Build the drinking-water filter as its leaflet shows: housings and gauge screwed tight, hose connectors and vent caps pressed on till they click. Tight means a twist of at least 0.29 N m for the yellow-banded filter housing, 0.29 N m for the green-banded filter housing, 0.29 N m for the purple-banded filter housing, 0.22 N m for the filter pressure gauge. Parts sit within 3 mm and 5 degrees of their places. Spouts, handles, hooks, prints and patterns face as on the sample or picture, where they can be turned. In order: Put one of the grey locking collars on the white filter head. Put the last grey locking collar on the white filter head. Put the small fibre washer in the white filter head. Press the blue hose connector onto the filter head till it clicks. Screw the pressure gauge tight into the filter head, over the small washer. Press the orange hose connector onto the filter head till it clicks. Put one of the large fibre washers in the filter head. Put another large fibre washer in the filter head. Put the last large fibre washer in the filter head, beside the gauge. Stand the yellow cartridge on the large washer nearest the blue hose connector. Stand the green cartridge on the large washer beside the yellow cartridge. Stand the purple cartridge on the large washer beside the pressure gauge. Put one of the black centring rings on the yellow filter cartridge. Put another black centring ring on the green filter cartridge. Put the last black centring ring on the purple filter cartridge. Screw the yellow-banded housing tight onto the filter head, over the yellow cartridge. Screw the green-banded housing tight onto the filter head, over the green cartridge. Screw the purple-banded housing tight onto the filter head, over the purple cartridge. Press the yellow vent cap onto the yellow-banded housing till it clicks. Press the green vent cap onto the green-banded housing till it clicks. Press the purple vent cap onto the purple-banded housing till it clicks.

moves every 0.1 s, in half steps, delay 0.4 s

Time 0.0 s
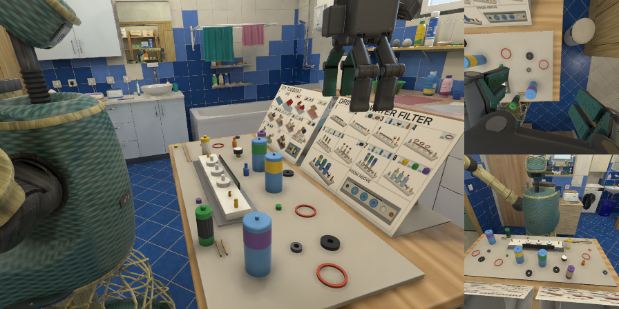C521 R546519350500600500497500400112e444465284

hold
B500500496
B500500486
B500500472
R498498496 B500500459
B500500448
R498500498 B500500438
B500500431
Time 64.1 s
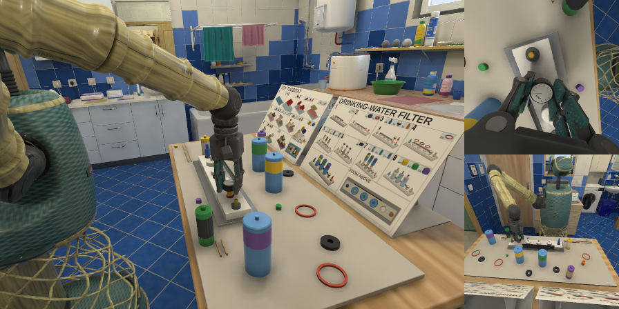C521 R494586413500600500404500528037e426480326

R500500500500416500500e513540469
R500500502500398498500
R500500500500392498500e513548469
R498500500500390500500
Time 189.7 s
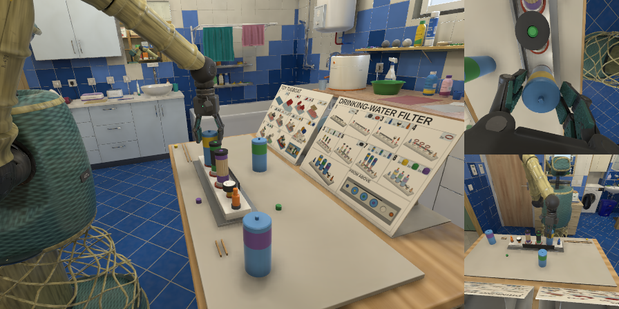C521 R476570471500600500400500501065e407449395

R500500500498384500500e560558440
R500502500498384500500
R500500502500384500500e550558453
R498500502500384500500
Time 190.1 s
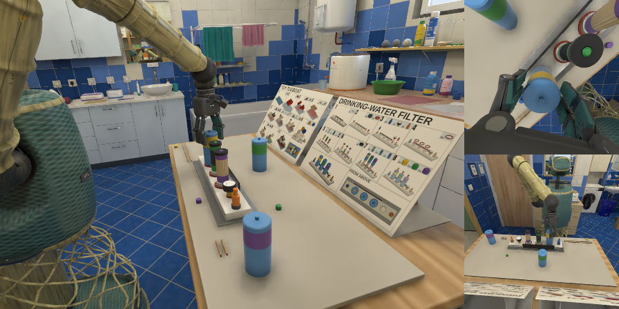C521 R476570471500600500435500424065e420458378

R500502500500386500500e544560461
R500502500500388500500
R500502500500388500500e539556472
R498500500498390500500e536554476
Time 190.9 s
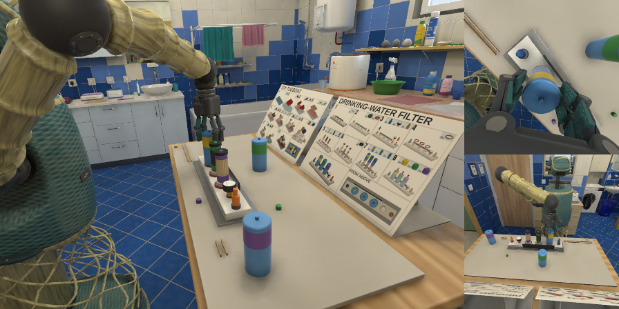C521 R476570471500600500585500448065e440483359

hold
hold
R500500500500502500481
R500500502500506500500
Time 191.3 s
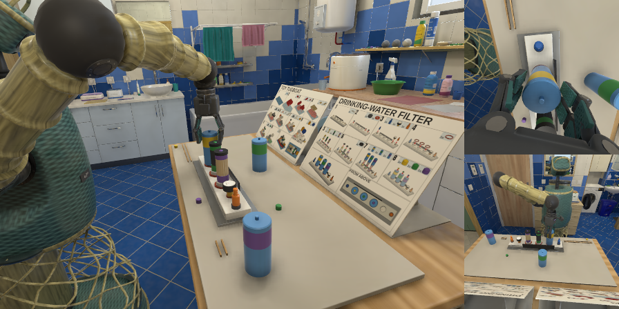C521 R476570471500600500600500494065e445491356

R498500502500528500500
R500500502500556500500e485476510
R500500502500582500500
R500500502500598500500e472456519
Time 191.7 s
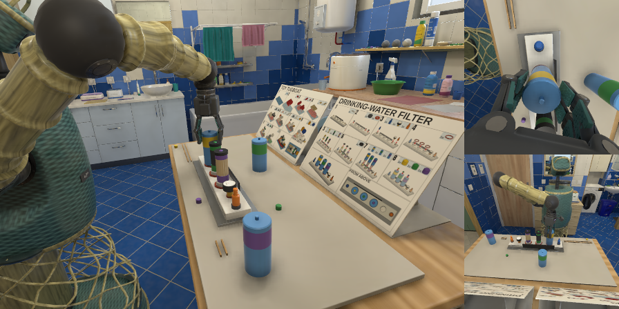C521 R476570471500600500600500493055e445491356

R500500502500604500500
R500500502500604500500e466450525
R500500502500606500500
R500498502500606500500e461448534
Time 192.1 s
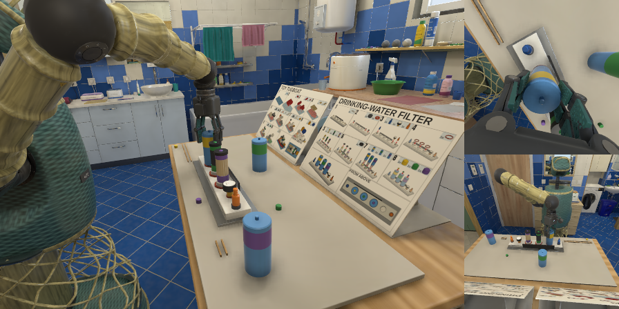C521 R476570471500600500586500448054e442486358

R500498502500606500500
R500498502500606500500e458448540
R500498502500606500500
R500498502500604500500e451448551
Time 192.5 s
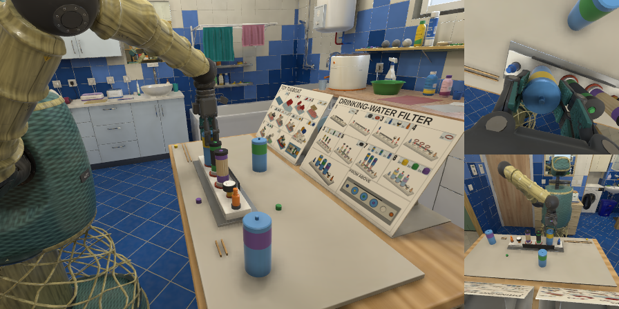C521 R476570471500600500523500403054e435475364

R500498502500604500500e449452555
R500498502500606500500e446452562
R500498500498606500500e444454566
R500498500498602500500
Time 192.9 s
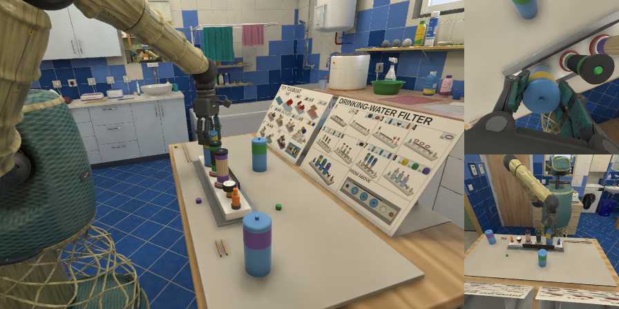C521 R476570471499600500447500415054e426464373

R500498500498584500500e454470561
R500498500498562500500
R500498500498540500500
R500498500498528500500
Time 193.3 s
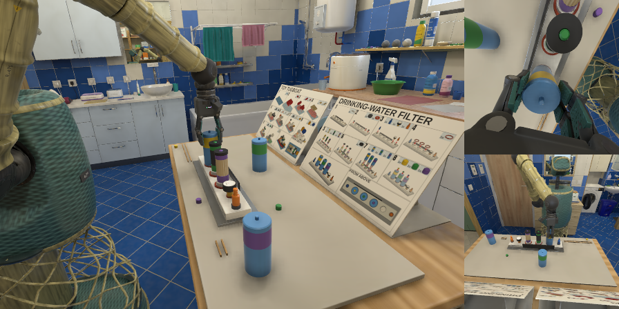C521 R476571471500600501403500477054e415454385

R500498500498520500500e489494515
R500498500498514500500
R500496500498512500500
R498496500498514500500
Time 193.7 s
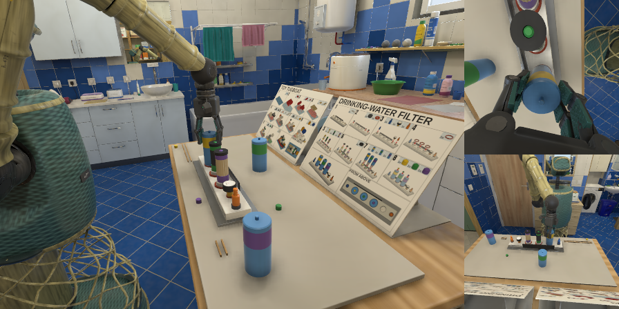C521 R476571471500600501402500520054e407449395

R498496500498514500500
R498496500498514500500
R498496500498516500500
R498500500500496500500
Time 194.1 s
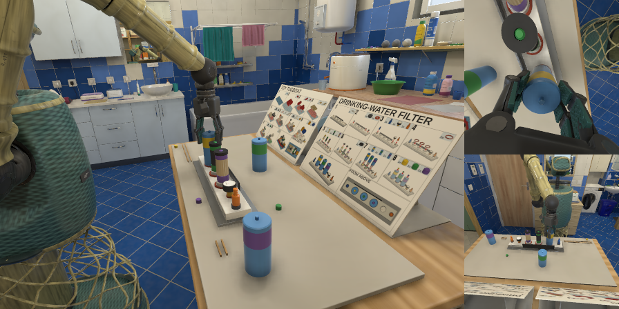C521 R476571471500600501405500530054e405448397

hold
hold
R498500500500496500500
hold
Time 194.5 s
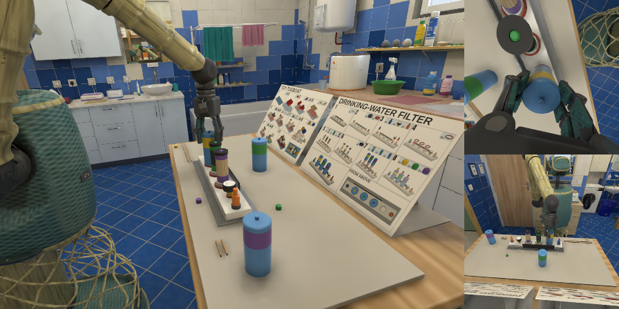C521 R476571471500600500407500536054e404448399

R498500500500500500500
R498500500500506500500
R498500500500516500500
R498500500500526500500e488496517
R498500500500530500500
R498498500500530500500e470490543
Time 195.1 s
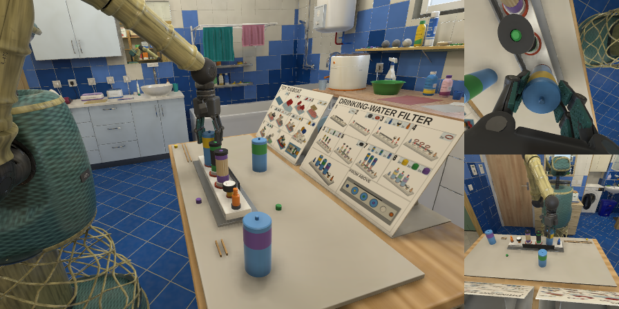C521 R476571471500600501406500535054e404448399

R498498502500522500500e469490547
R498498502500512500490
hold
R498500500500506500500
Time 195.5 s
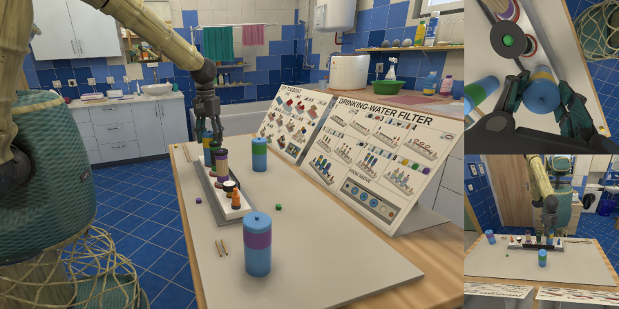C521 R476571471500600501412500548054e402447401

hold
hold
hold
R498500502500508500500
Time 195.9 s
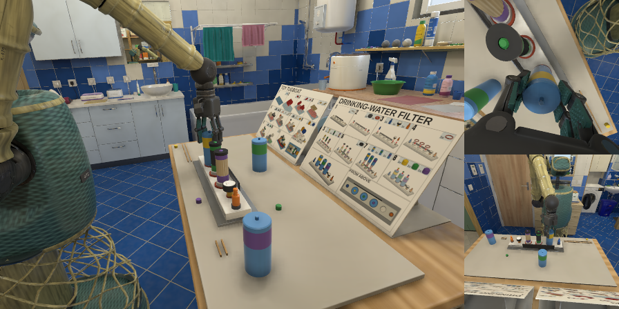C521 R476571471500600501415500553053e398446407

R498500502500512500500
R498500502500518500500
R498500502500522500500
R498500502500522500500e484496526
R498498502500520500500e481496530
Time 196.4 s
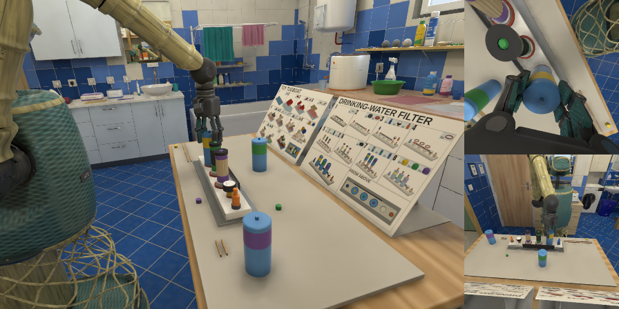C521 R476571471500600501416500554053e398446407

hold
hold
hold
R498498502500510500521
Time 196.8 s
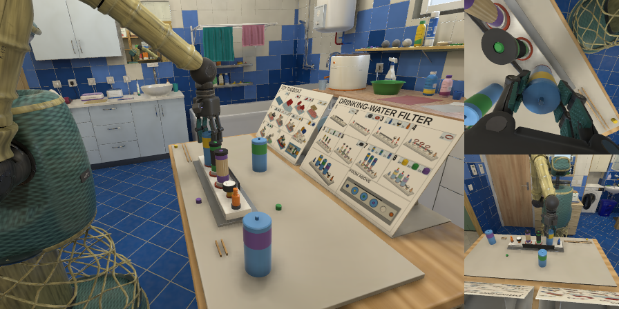C521 R476571471500600500421500561053e396445410

hold
hold
hold
R502502498
hold
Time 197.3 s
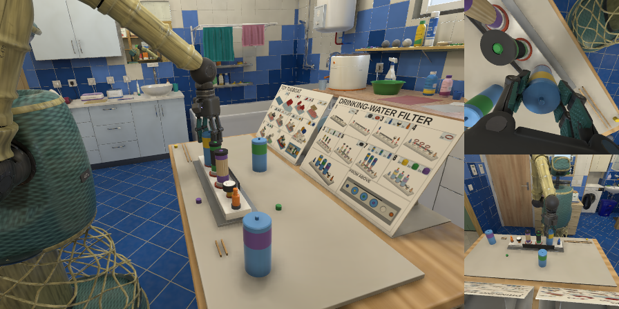C521 R476571471500600500422500563055e395445412

hold
hold
R498490500
R500478500
